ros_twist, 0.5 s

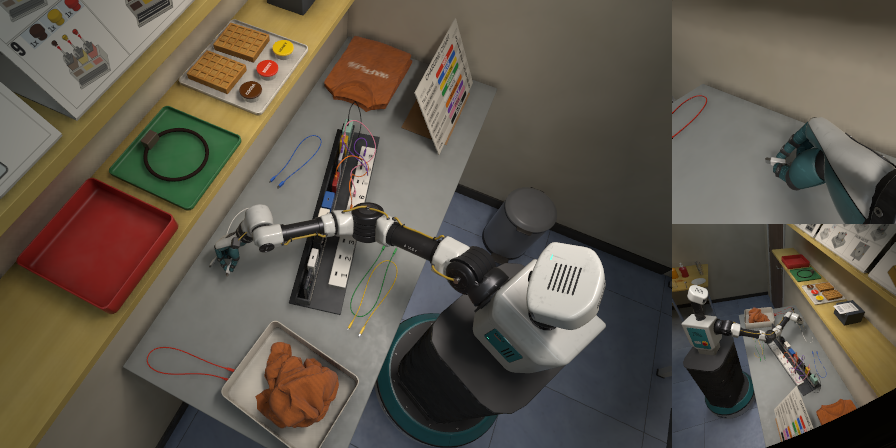R 497 -685 76, 37 38 -85, 54 -83 -14, 0, tips 16 37 124, 17 55 126, 6 45 63, -10 41 57, -22 42 51. Base. Camera 555 -106 1352, -29 -34 -89, -79 62 2

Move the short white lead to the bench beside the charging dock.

twist: {linear: {x: -0.009, y: 0.111, z: 0.124}, angular: {x: 0.04, y: 0.21, z: 0.07}}
gripper: {position: 0.000}
thumb: {thumb_x: 0.001, thumb_y: 0.002, thumb_z: 0.001}
index: {index_x: 0.000, index_y: 0.000, index_z: 0.000}
middle: {middle_x: 0.000, middle_y: 0.000, middle_z: 0.000}
ring: {ring_x: 0.000, ring_y: 0.003, ring_z: -0.001}
little: {little_x: 0.000, little_y: 0.000, little_z: 0.000}
cmd_vel: {linear: {x: 0.000, y: 0.000}, angular: {z: 0.000}}
